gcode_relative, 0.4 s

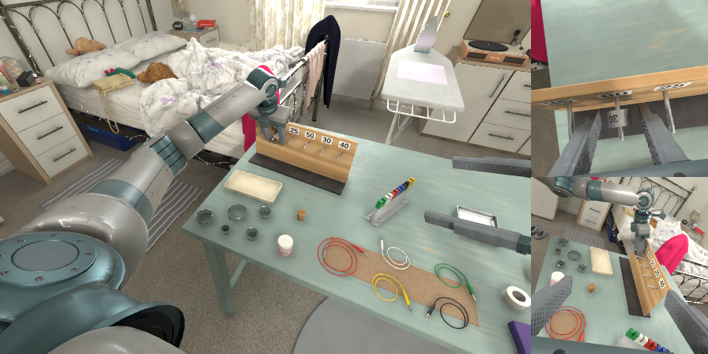R 572 -18 317, 18 90 -39, 95 -6 29, 128. L 761 486 122, 39 5 -92, 13 -99 0, 52. Camera 110 64 640, 60 43 -67, 59 -81 1

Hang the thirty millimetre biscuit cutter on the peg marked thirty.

T2 G91 G1 X0.1 Y-0.4 Z0.2 A0.0 B0.0 C0.0 S22.7
